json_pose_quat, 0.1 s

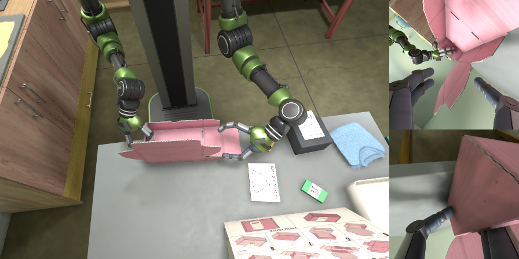R 491 -122 34, 62 32 -72, -18 95 26, 3, tips 0 -8 141, 12 14 143, -12 12 146. L 551 172 130, -14 -96 -25, 82 3 -58, 75, tips 0 47 146, 12 -45 147, -12 -45 147. Base. Camera 843 67 819, -46 1 -89, 12 99 -5
{"right": {"position": [0.491, -0.122, 0.034], "rotation": [0.343, -0.041, 0.925, 0.156], "gripper": 0.003, "thumb": [0.000, -0.008, 0.141], "index": [0.012, 0.014, 0.143], "middle": [-0.012, 0.012, 0.146]}, "left": {"position": [0.551, 0.172, 0.130], "rotation": [0.235, 0.408, 0.677, -0.566], "gripper": 0.075, "thumb": [0.000, 0.047, 0.146], "index": [0.012, -0.045, 0.147], "middle": [-0.012, -0.045, 0.147]}, "base": [0.000, 0.000, 0.000]}

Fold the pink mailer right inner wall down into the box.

{"right": {"position": [0.490, -0.121, 0.027], "rotation": [0.339, -0.041, 0.927, 0.157], "gripper": 0.000, "thumb": [0.000, 0.012, 0.131], "index": [0.012, 0.002, 0.138], "middle": [-0.012, -0.011, 0.135]}, "left": {"position": [0.568, 0.175, 0.127], "rotation": [0.238, 0.470, 0.603, -0.599], "thumb": [0.000, 0.046, 0.146], "index": [0.012, -0.046, 0.147]}}
